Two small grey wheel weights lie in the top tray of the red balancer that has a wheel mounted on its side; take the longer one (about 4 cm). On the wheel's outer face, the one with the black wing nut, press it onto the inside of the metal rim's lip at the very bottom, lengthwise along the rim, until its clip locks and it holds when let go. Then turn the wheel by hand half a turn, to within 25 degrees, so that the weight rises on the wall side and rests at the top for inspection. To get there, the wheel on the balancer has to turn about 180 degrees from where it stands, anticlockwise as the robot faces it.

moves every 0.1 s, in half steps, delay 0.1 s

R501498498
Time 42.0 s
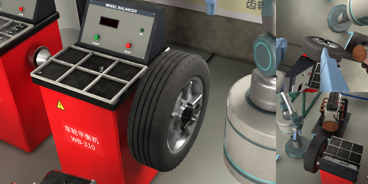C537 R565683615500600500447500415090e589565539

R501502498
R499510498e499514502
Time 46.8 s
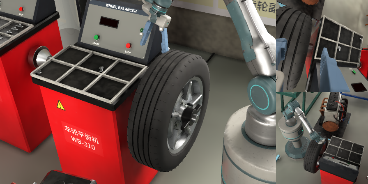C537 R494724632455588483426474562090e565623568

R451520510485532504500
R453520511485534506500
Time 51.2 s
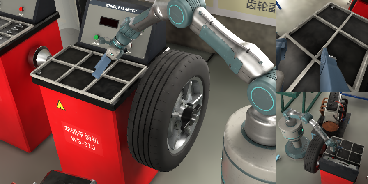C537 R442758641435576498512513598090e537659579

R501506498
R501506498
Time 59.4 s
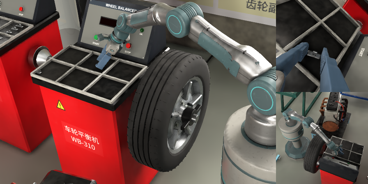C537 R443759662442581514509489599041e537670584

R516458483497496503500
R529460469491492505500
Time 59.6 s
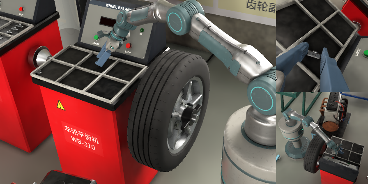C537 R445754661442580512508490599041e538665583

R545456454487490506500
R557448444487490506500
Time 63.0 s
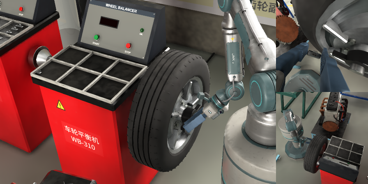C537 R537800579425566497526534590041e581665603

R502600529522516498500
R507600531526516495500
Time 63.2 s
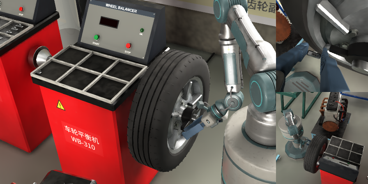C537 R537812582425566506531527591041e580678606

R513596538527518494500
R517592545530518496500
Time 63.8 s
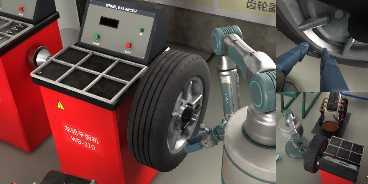C537 R543840598431560540548497588041e581713607

R510520557519510509500
R506508544515506508500
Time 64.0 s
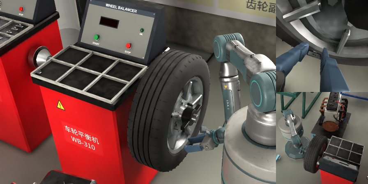C537 R544843604430554547551492586041e584719607

R503500524508504506500
hold
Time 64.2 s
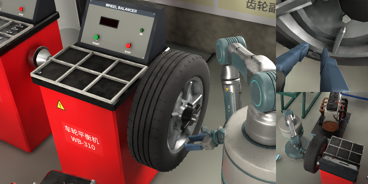C537 R544844608430551550553490585041e585721606

hold
hold
hold
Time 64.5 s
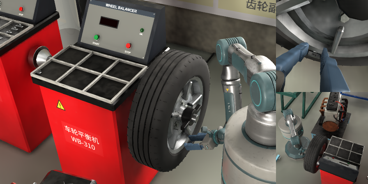C537 R544844608430551550553490584041e585721606

hold
R501496502
hold
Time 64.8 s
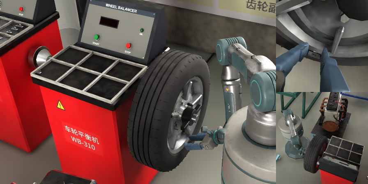C537 R544844608430551550553490584041e585721606

hold
R499498498
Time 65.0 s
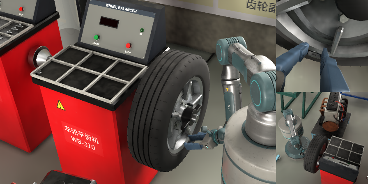C537 R544844608430551550553490584041e585721606

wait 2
R497496503
R495496505
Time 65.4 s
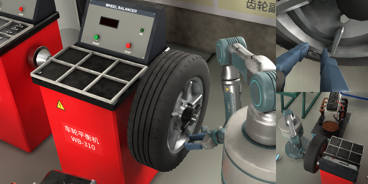C537 R544844608430551550553490584041e585721606

R493496506502498499500
R493496506
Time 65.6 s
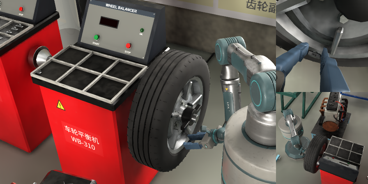C537 R543844609430551550552490585041e584720606

R494496508
R494496508501500498500
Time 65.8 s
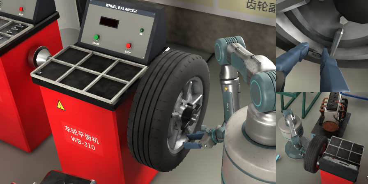C537 R542844610430551550552489585041e583720606

R493496506
R493496504
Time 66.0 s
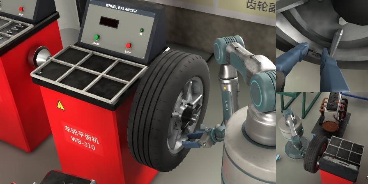C537 R542843611430551550552488585041e582719606

R495496505
R496496507
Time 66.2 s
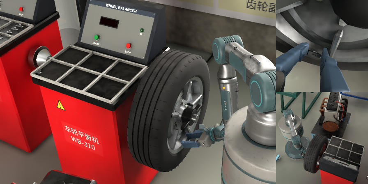C537 R541843612430551550552488585041e581719606

R493498506502498499500
R493500506
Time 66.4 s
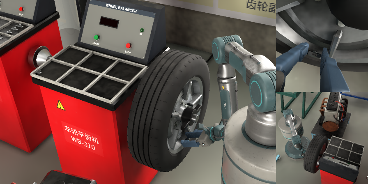C537 R540843613430551550551488585041e581718606

R495502505
R495502504
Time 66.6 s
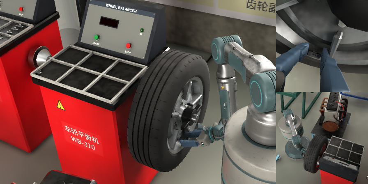C537 R540844614430551550551488585041e580719606

R496502501
R500504500
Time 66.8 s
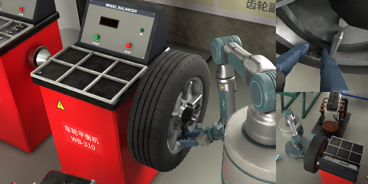C537 R539844614430551550551488585041e580719606

R501504498
R501504498
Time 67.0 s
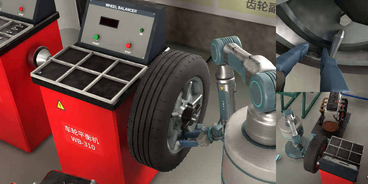C537 R539845614430551550551488585041e580720606

R499498498
hold
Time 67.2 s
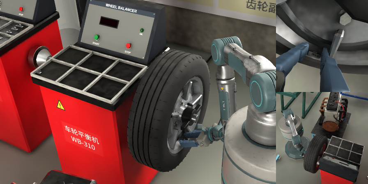C537 R539845614430551550551488585041e580720606

hold
hold
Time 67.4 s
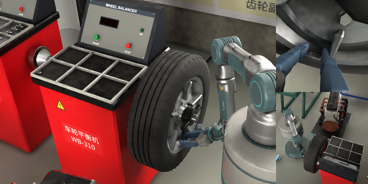C537 R539845614430551550551488585041e580720606

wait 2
R502498499500500500510
R502498499500500500509
hold
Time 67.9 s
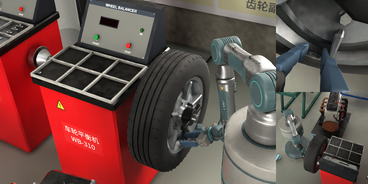C537 R539845614430551549551488585045e580720606

R499496498
hold
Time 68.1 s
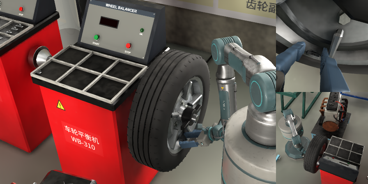C537 R540845614430551549551488585050e580719606

hold
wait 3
R501492498
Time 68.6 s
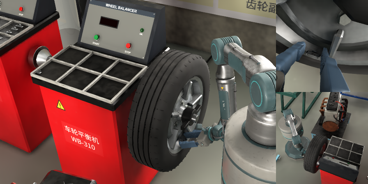C537 R539845614430551549551488585050e580719606

R503486497
R507484494
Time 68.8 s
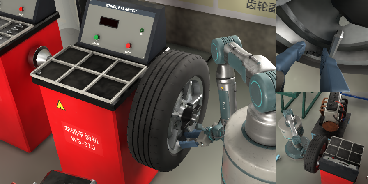C537 R540844614430551549551488585050e580718606

R510482491
R511480489
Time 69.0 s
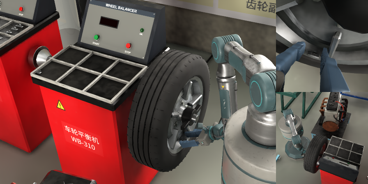C537 R541842613430551549551488585050e581717607

R511482489
R506488492
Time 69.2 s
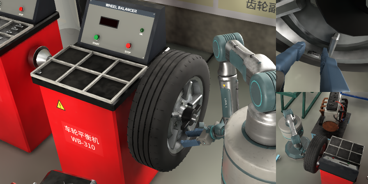C537 R542840612430552550551488585050e582716607

hold
hold
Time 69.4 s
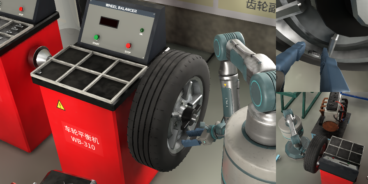C537 R542840611430551549551488585050e583715607

R496500495499500504460
R492500488494500510460
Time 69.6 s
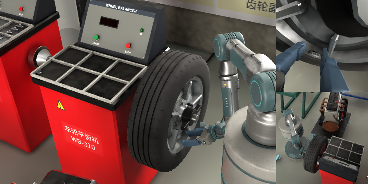C537 R542840611429551549551489585050e583716607

R486500479491502513460
R480500474488502516460
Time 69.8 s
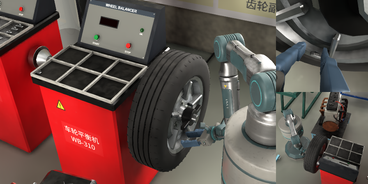C537 R540840609427549548552494585029e582718607

R477502471487500520471
R479502471487500520500
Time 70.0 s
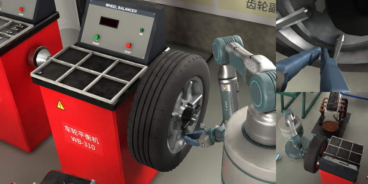C537 R538841606424546546553502585000e581721606

R482502474490500517500
R483502478492500515500
